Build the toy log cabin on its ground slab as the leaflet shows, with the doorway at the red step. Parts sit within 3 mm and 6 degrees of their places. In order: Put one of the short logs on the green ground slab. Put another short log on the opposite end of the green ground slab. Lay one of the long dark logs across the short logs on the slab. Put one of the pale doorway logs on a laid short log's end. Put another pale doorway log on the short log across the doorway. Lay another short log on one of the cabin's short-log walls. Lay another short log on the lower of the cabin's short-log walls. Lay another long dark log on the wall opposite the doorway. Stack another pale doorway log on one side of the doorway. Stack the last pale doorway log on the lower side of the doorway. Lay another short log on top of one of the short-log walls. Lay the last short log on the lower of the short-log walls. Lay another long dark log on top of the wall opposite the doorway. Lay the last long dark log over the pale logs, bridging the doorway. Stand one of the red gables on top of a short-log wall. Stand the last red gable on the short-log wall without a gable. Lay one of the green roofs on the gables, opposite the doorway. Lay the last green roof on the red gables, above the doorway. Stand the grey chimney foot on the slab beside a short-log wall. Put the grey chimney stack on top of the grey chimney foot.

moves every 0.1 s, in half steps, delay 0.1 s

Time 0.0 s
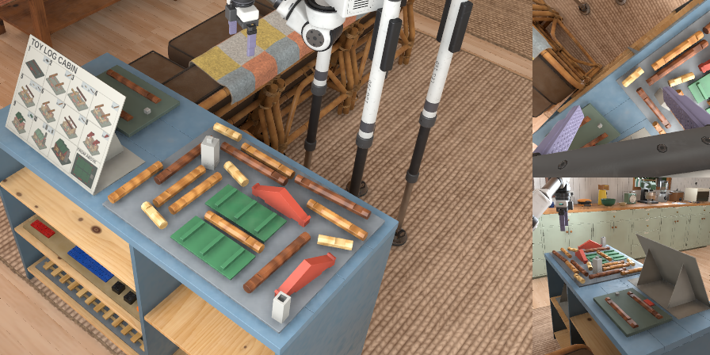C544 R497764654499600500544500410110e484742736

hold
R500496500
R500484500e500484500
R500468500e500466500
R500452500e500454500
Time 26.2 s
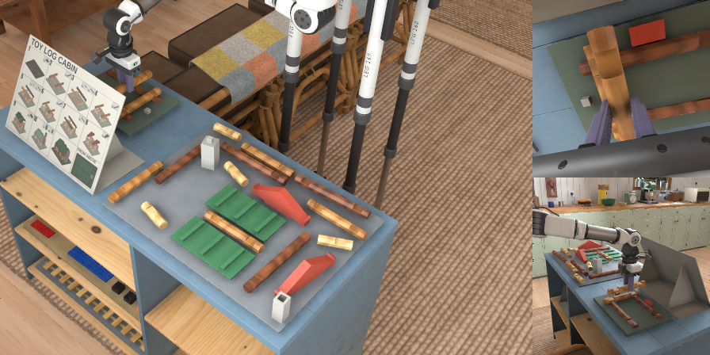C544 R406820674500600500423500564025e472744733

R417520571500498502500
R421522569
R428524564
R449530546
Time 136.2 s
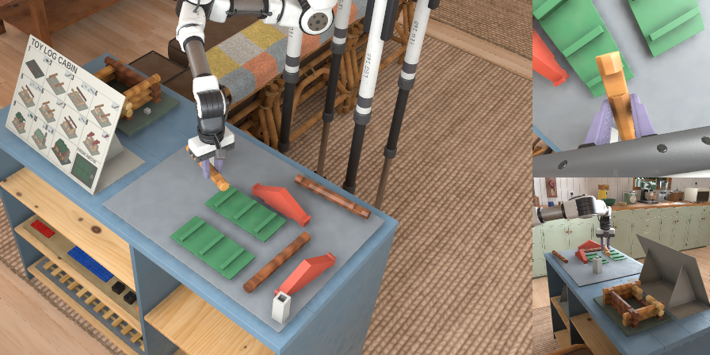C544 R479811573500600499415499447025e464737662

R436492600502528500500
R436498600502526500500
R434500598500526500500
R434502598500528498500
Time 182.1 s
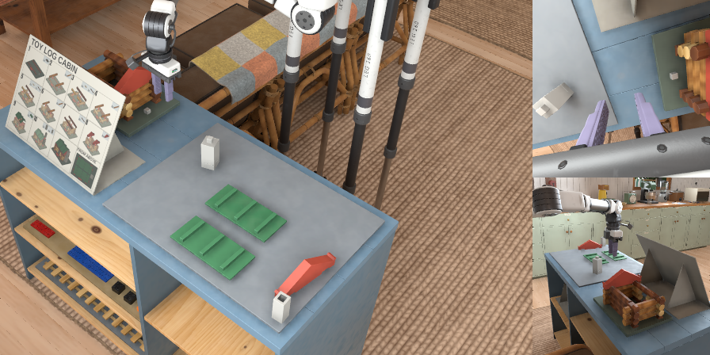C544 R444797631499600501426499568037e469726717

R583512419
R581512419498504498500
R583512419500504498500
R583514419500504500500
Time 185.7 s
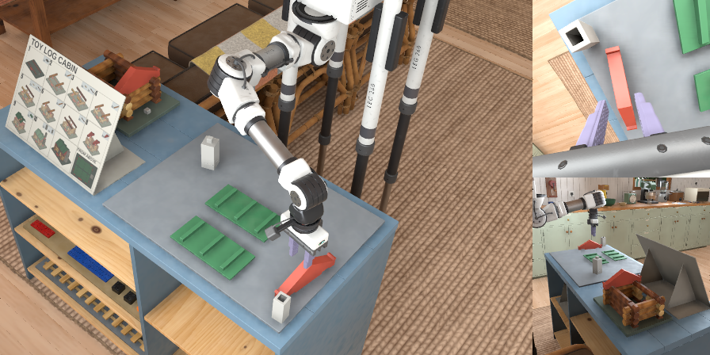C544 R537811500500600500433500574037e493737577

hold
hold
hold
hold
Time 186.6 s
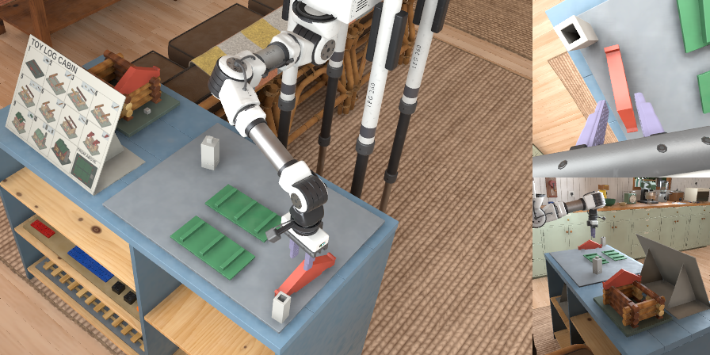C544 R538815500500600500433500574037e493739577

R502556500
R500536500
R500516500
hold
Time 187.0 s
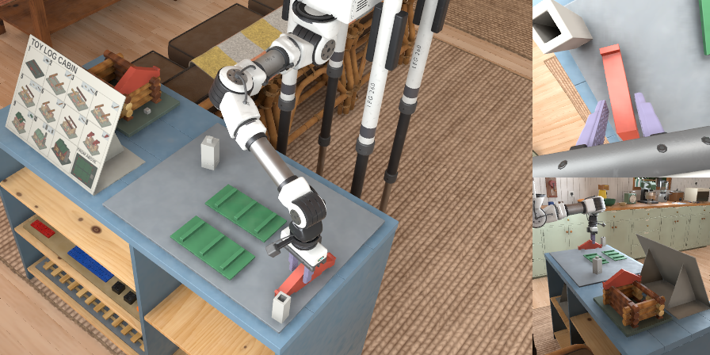C544 R538827500500600500433500574037e493745575

hold
R500500500500500500463
hold
hold
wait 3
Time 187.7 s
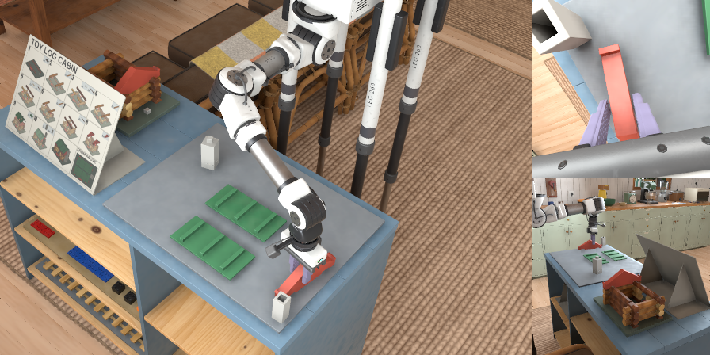C544 R538828500500600500433500574025e493746575

R500498500
R500488500
R500474500
R498458500
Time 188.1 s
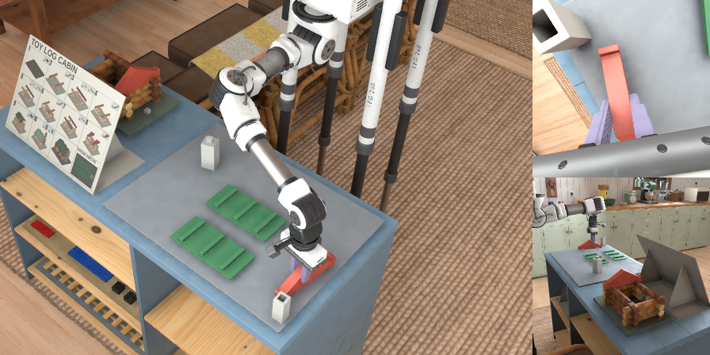C544 R538827500500600500433500574025e493745575

R500450500
R500456500
R500470500
R500486500
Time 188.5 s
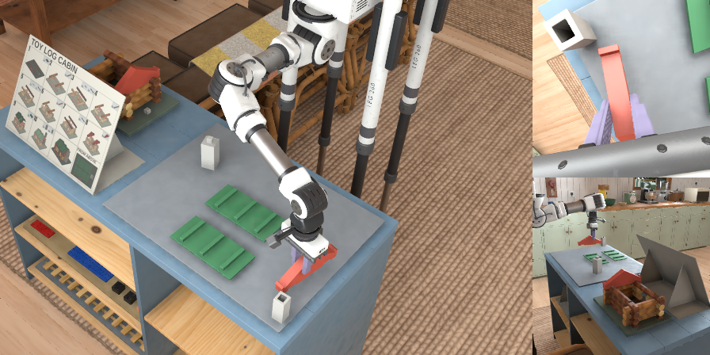C544 R538818500500600500433500574025e493740576

hold
hold
R498478502500502500500
R493458507500504500500
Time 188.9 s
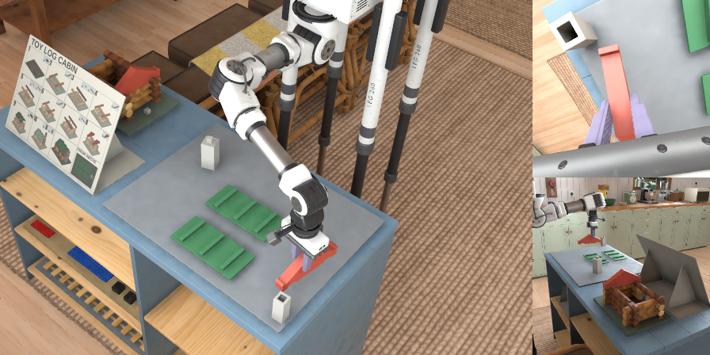C544 R538816500500600500433500574025e493740576

R479452525500512500500
R463462548500520500500
R445470570500530500500
R435478584502536500500
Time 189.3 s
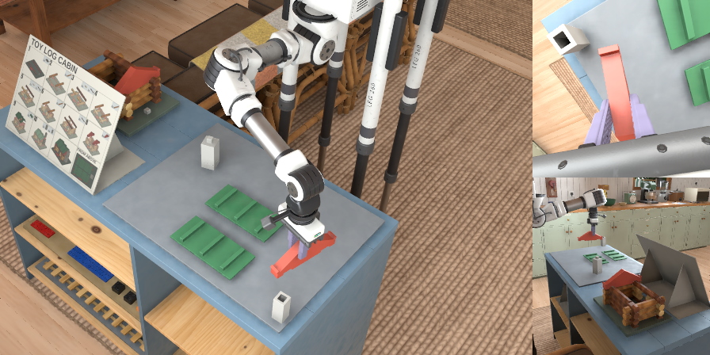C544 R534808505500600500440500580025e488734582

R427482593502540500500
R427484595502540500500e434482596
R427482593502540500500e436498600
R427484593502540498500e443500604
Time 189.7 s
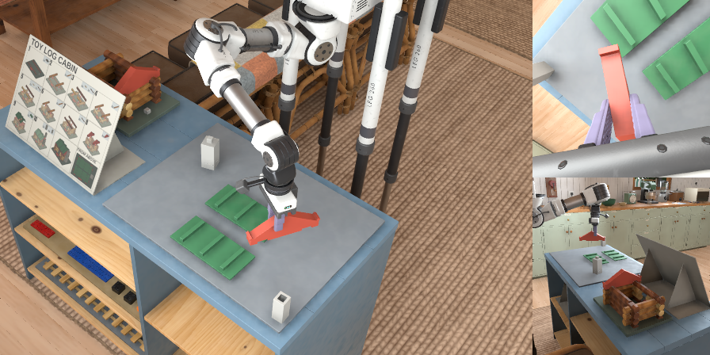C544 R520804524499600499463500593025e475726600

R425484592502542498500e446508610
R427482593502542500500e454506614
R427482593500540500500
R427484593500540500500e479488618
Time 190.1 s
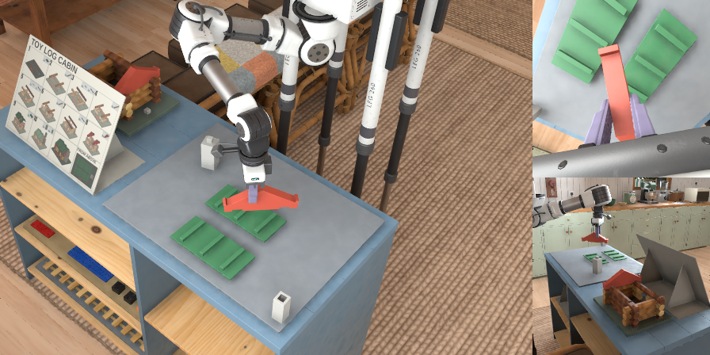C544 R505801543500600500492500600025e465728623

R427484593502540500500e479512620
R427484593502540500500e487518620
R425484592502540500500e499506620
R425484592502540500500
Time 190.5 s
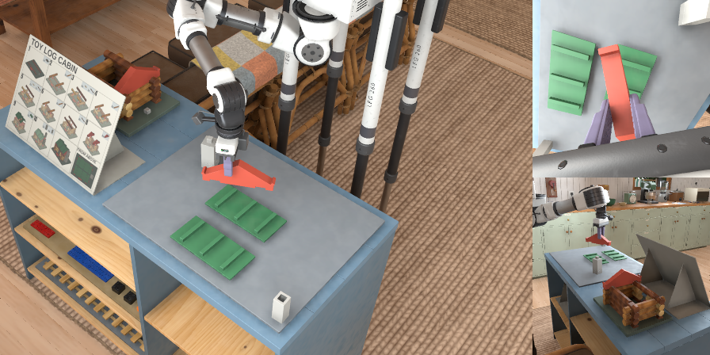C544 R491798563500600500520500598025e461728648

R427482591500540500500
R429484591500540500500
R427484593500540500500
R427484593502540500500
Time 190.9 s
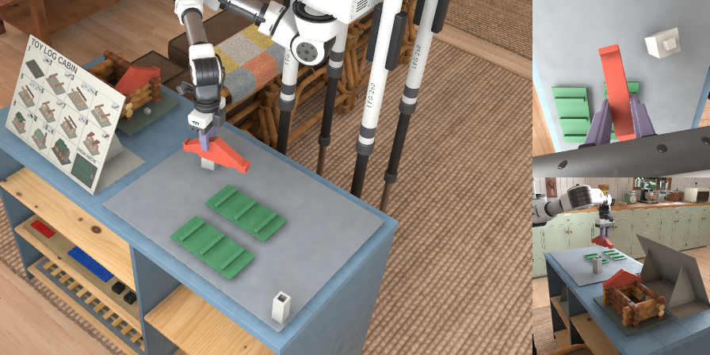C544 R476795582500600499547501588025e465726672

R427482591502540500500
R427482591502540500500e542500583
R427484593500540500500
R429486593500540500500
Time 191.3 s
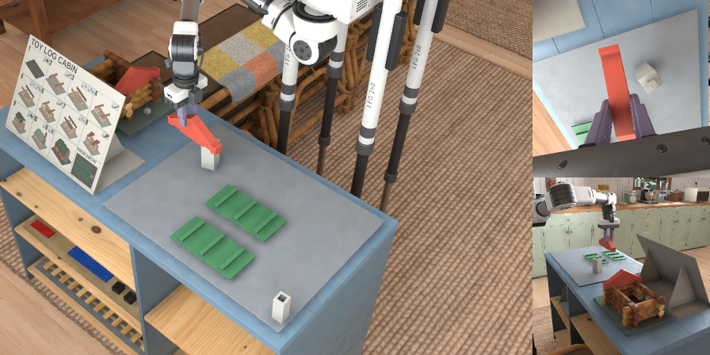C544 R461791602500600500570500571025e474725691

R427484593500540500500
R429482591502540500500
R427482593502540500500
R427484593500540500500
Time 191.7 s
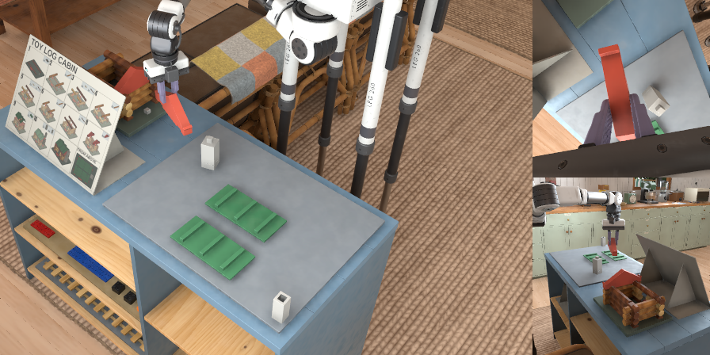C544 R446788621500600500588500548025e484725704

R427484593500540500500
R429484591500540500500e522502522
R429486591502540500500e515504517
R427490593502542500500
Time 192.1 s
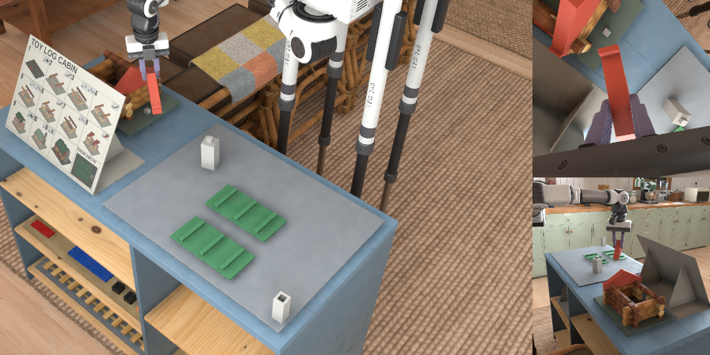C544 R432784641500600500598500521025e490724710

R427494593500540500500
R427498593500540500500
R427500593502540500500
R427500593502540500500
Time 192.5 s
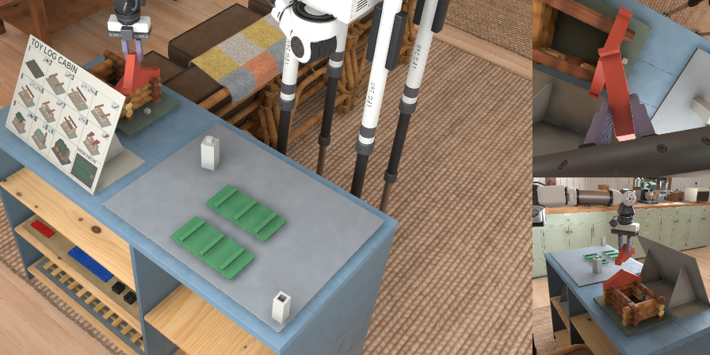C544 R417783661501600500600499492025e491725712

R427506593502540500500
R427514591500540502500
R430530585500538502500
R433548582502536500500
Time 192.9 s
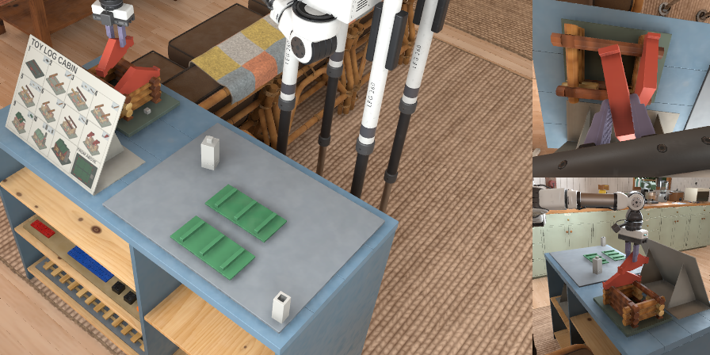C544 R402784680501600500593499464025e488728710

R436558578502534500500
R441562573502532500500
R456558553502524502500
R474550530502514502500
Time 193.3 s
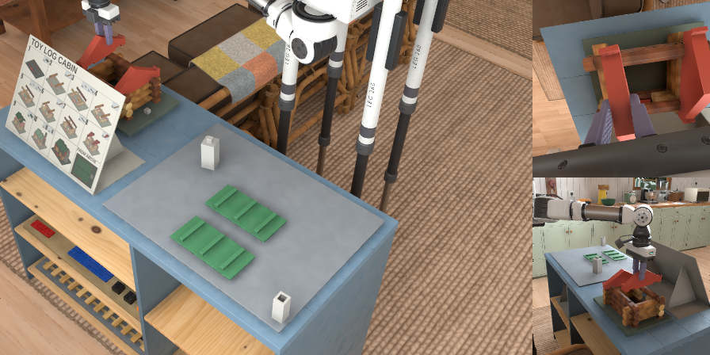C544 R390794697501600500581499442025e480737704

R488530510
hold
R498500500500500500500
hold
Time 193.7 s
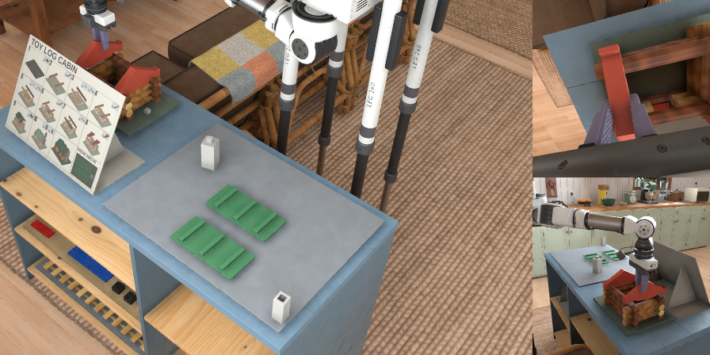C544 R387801702500600500577500437025e477741703

hold
R500508500
R500518500500502502500
R500520502
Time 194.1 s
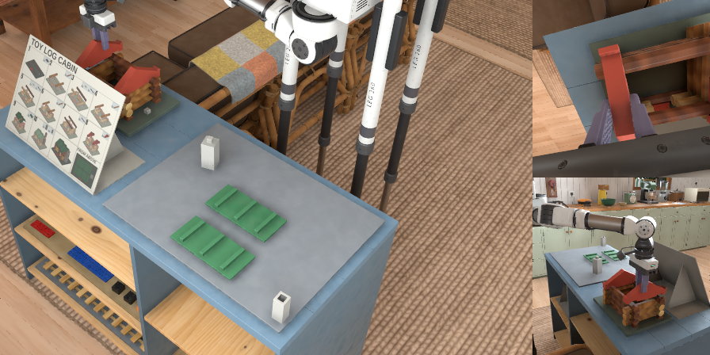C544 R386801702500600500577500437025e477742702

R500516502
R500514500
R500514500
R500508500
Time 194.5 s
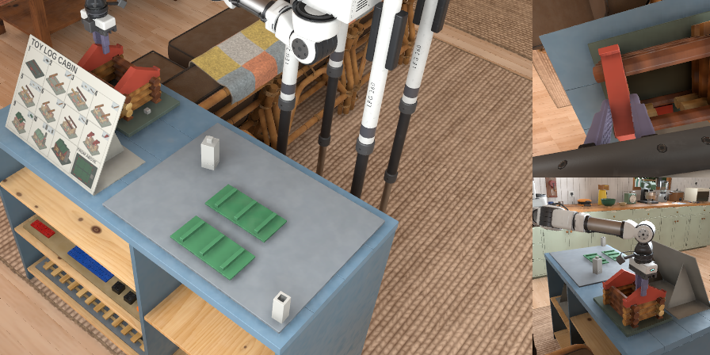C544 R386805702499600500577501436025e477743703

hold
R500504500502500498500
hold
R500504500502500498512
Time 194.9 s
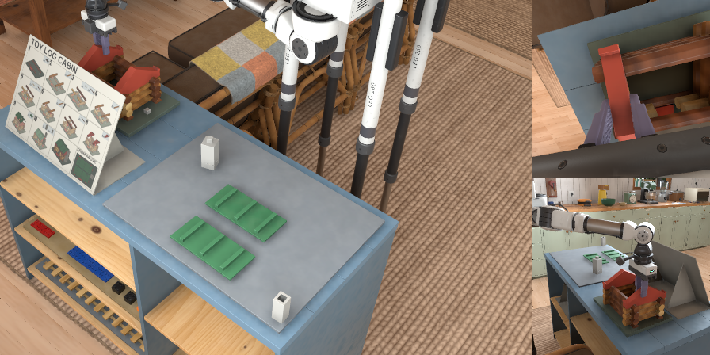C544 R386806702499600500577501436025e477744703

hold
hold
hold
hold
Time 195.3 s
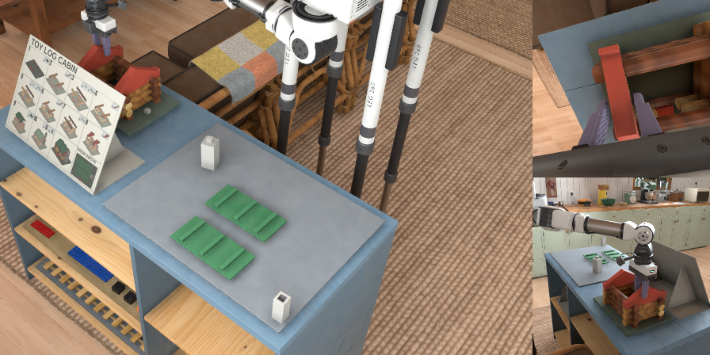C544 R386806702499600500577501436037e477744703

R502500500
R502496500
R500478500
R500454500
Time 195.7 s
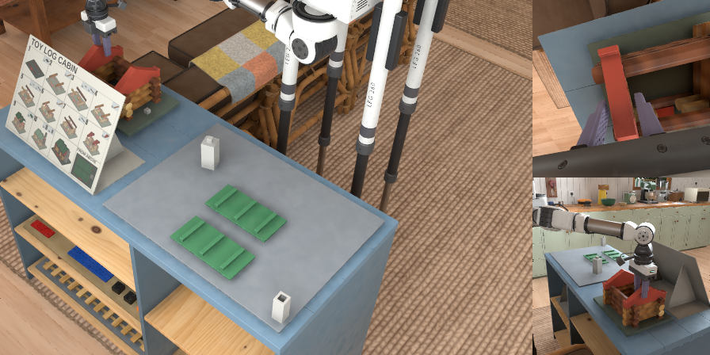C544 R386806702500600501577501436037e477744703

R503434494500496500500
R511430486498490502489
R529448462495478503500
R549474442493464503500
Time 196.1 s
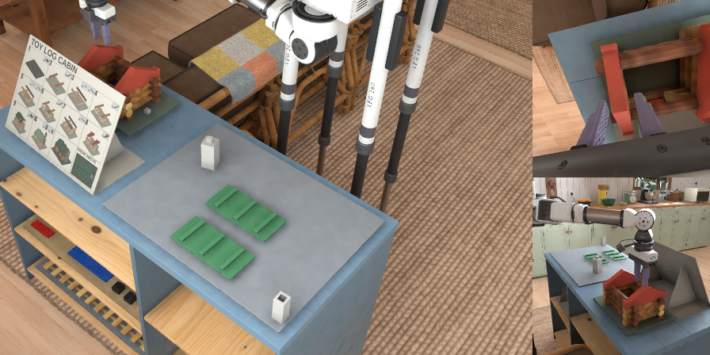C544 R388793700499600500580501440036e478738703

R565490420491452503500e547488547
R573496409491444503500e547496545
R575500406489442504500
R578500404489442502500
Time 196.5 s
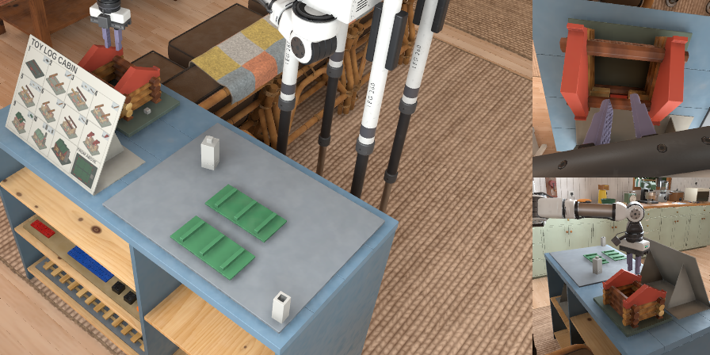C544 R401791683497600495596501471026e488734712

R578500404488442500500
R578500402488440500500
R579504406488440498500
R579506406489440496500
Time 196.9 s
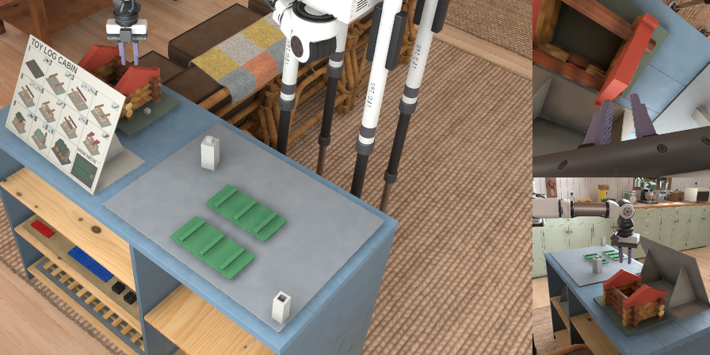C544 R416792663500599487599501512026e494735717

R579512406490442496500
R579518406490442496500
R579518408491442494500e476530488
R579518410491442492500
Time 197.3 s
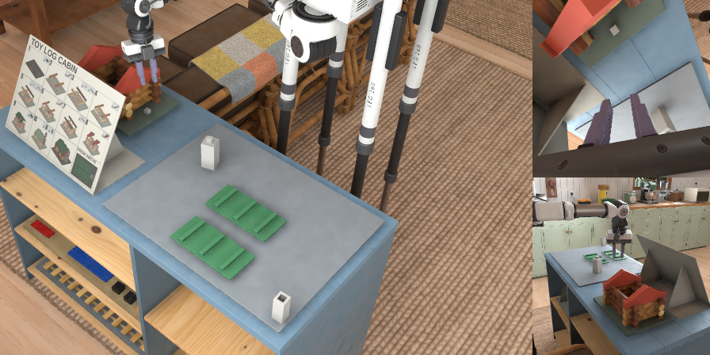C544 R432795644509598483586501551026e493737717

R579518410491442492500
R581520411491442492500
R581518411494444491500
R580518413495444491500
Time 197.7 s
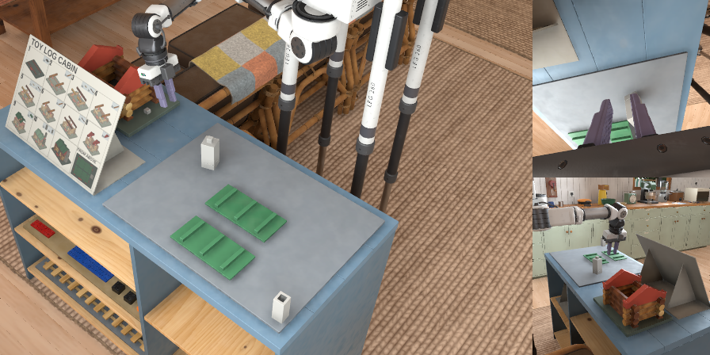C544 R451799623523596485554500584026e483744710

R578518414495444491500
R578518414495442491500e442526427
R578516414498442489500e440530416
R578518414498444489500e442522403
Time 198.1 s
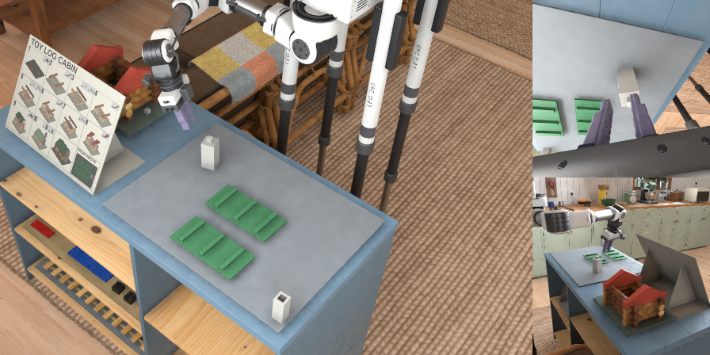C544 R464803607532594493521500598026e474747700

R576522416500444490500e446520393
R573526417500444490500
R571528417502444490500
R571532417501446492500
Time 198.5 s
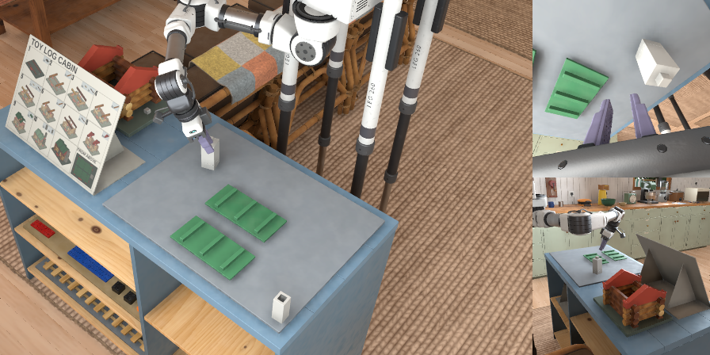C544 R480807589539592508480500598026e462752678

R571534417501446492500
R569534419503446492500
R567534418505444493500
R565532420505448493500
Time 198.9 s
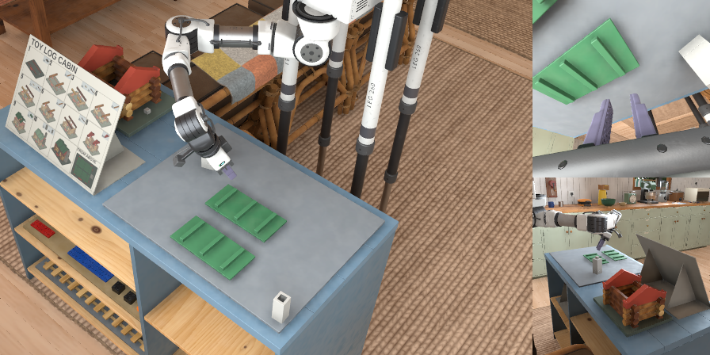C544 R494814571538589526444499583026e457756649

R552526434503458494500e521526382
R537518454503468496500
R519510475500482498500
hold
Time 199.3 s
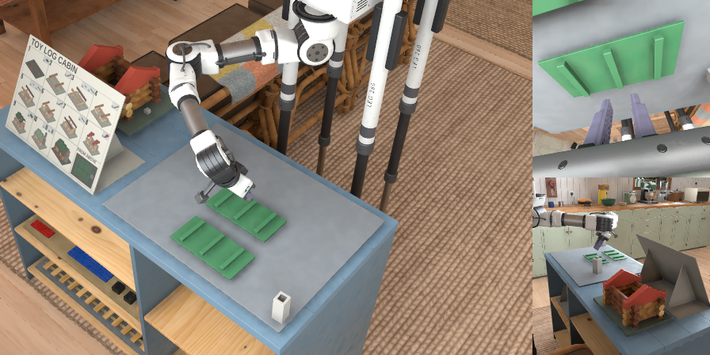C544 R504819559532586539423500563026e460761624

hold
hold
hold
R500520502
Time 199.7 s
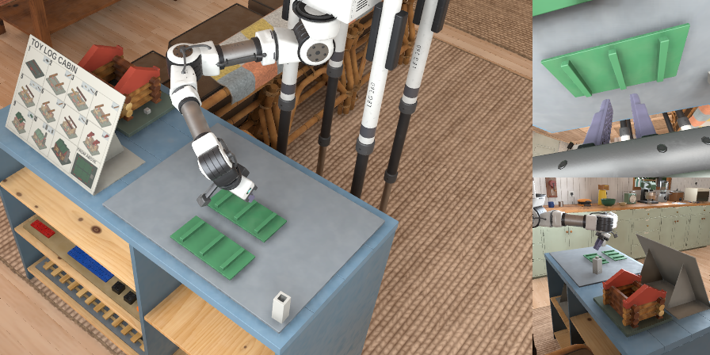C544 R504819558532586539422500563026e460761622

R499540504
R499556504
R500556500
R500548500
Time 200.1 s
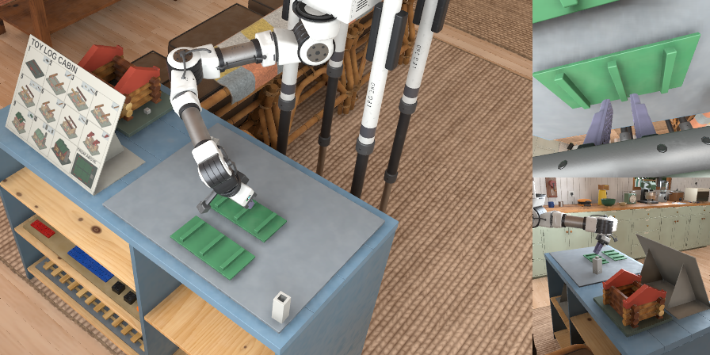C544 R504828559532586539422500563026e461764622

R500534500
R500518500
hold
hold
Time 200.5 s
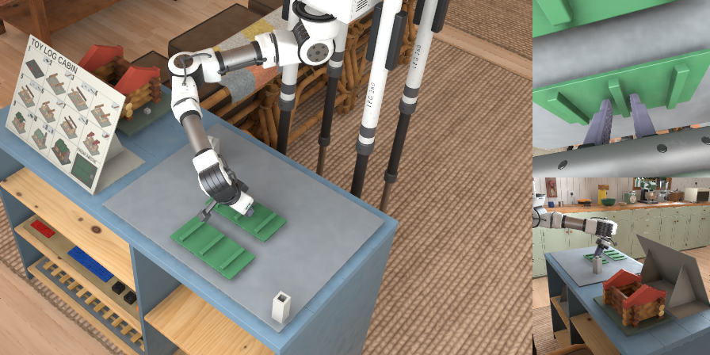C544 R504834559532586539422500563026e461768622

R500498500500500500474
hold
R500500500
hold
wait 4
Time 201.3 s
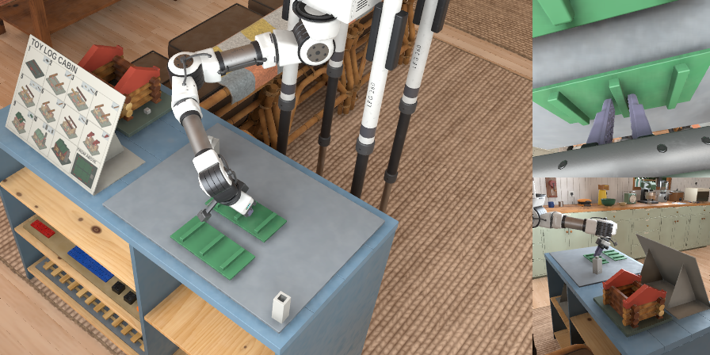C544 R504834559531586539422500563013e461768622

R500498500
R500488500
R500474500
R498458500
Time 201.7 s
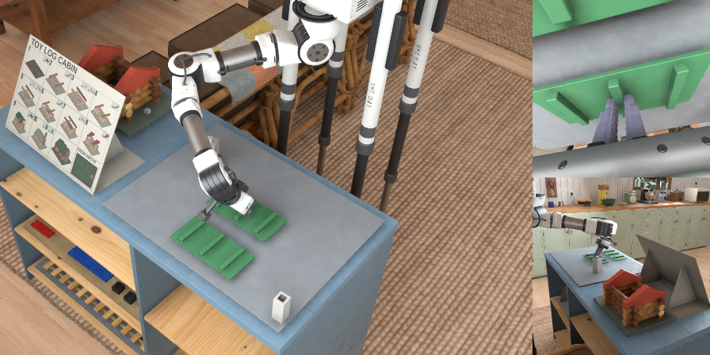C544 R504833559532586539422500563011e461767622

R498450500
R500458500
R500472500
R500486502
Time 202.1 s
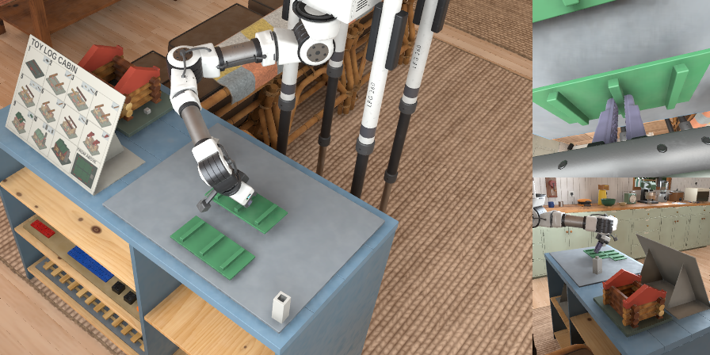C544 R504824559531587539422500563011e460763622

hold
R500498500
hold
R498498502
R492484513498500502500
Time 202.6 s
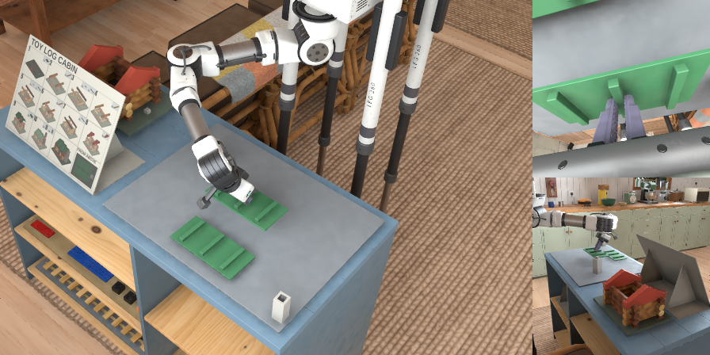C544 R504822559532586539422500563011e460762623

R483466529
R469444547495500503500e484452558
R461430562495500503500e485428576
R455424571495502505500e488428591
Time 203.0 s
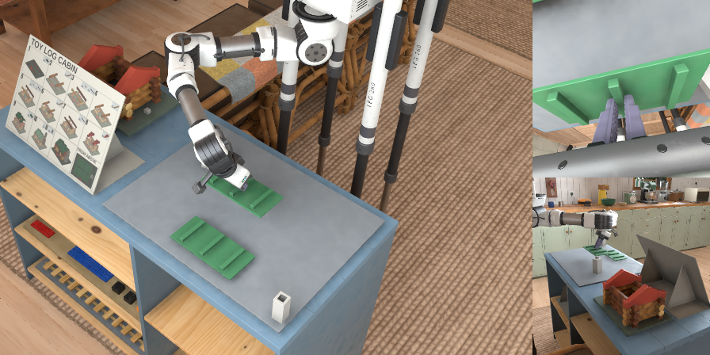C544 R498812568530588536422500563011e458753634

R452430577495502505500e498424595
R447448584493500505500e506428605
R442464589493500505500e513444614
R439476595493500505500
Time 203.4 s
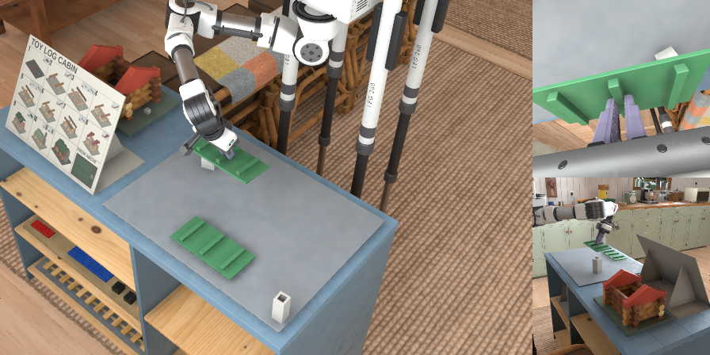C544 R489801583527591532423500563011e458741650

R436480596493500507500
R435480594493500507500
R435480594493500507500
R435480594493500507500
